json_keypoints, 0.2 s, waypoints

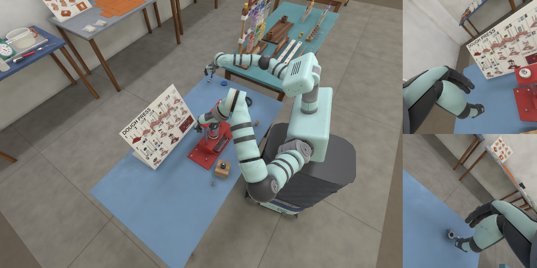R 763 -365 61, 0 0 -100, 95 -32 0, 34, tips 13 16 105, 18 63 105, 4 62 105. L 498 309 383, 0 0 -100, -93 -37 0, 33, tips 12 -17 104, 17 -62 105, 4 -62 105. Base. Camera 314 714 1019, 25 -49 -83, -92 -39 -5
{"right": {"points": [762.5, -365.1, 180.6, 737.2, -356.6, 60.5, 788.3, -373.7, 60.6], "thumb": [12.6, 16.0, 104.7], "index": [17.7, 62.5, 105.3], "middle": [3.6, 62.5, 105.1]}, "left": {"points": [497.6, 309.1, 502.8, 473.4, 299.2, 382.7, 522.7, 319.1, 382.9], "thumb": [12.2, -16.6, 104.3], "index": [17.4, -62.4, 105.3], "middle": [3.5, -62.3, 105.1]}, "base": [0.0, 0.0, 0.000]}

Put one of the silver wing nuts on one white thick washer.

{"right": {"points": [762.5, -365.1, 165.6, 740.1, -357.5, 45.5, 785.3, -372.7, 45.6], "thumb": [12.6, 21.0, 104.7], "index": [17.7, 57.5, 105.3], "middle": [3.6, 57.5, 105.1]}, "left": {"points": [498.5, 310.0, 502.5, 473.2, 300.3, 382.6, 522.9, 319.6, 382.4], "thumb": [12.4, -16.5, 104.4], "index": [17.4, -62.6, 105.4], "middle": [3.6, -63.1, 104.9]}, "base": [0.6, -0.7, 0.000]}
